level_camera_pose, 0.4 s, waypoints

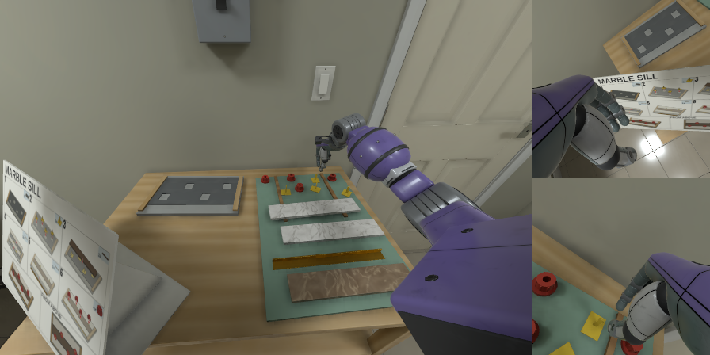R 213 388 605, 0 100 0, -7 0 100, 6, tips 16 31 124, 16 61 125, 6 43 74, -10 40 66. L -497 43 135, 3 91 -42, 7 -42 -90, 30, tips 15 -24 125, 23 -69 125, 6 -69 125, -10 -40 66. Base. Head -33 36. Camera 467, 0 59 81, 100 0 0
R553597401500600500493500600006t500500500i500500500m500500500r500500500 L376511284503591458507458410030t500500500i500500500m500500500r500500500 B500500500 E500500

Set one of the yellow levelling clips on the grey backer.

R551607401500600501494499600009t499499501i500503501m500501500r500500499 Lm500500501
